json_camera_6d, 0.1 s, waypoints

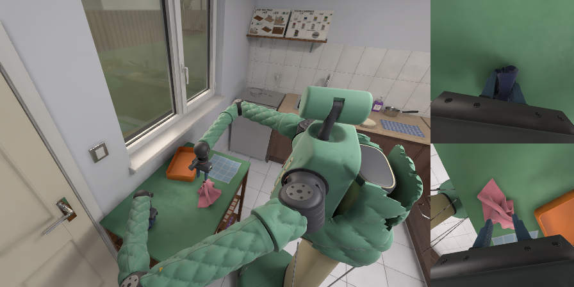R -78 202 1160, -2 81 58, -89 -28 36, 42. L -375 447 1095, -2 81 59, 94 21 -27, 25. Base. Camera 1824, 2 -81 -58
{"right": {"position": [-0.078, 0.202, 1.160], "rotation": [-0.459, 0.507, -0.730, -0.888, -0.284, 0.362], "gripper": 0.042}, "left": {"position": [-0.375, 0.447, 1.095], "rotation": [0.340, -0.545, 0.766, 0.940, 0.214, -0.265], "gripper": 0.025}, "base": [0.000, 0.000, 0.000]}

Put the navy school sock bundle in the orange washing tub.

{"right": {"position": [-0.079, 0.202, 1.161], "rotation": [-0.452, 0.511, -0.731, -0.891, -0.282, 0.355], "gripper": 0.042}, "left": {"position": [-0.374, 0.446, 1.095], "rotation": [0.341, -0.542, 0.768, 0.940, 0.210, -0.269], "gripper": 0.020}, "base": [0.000, 0.000, 0.001]}
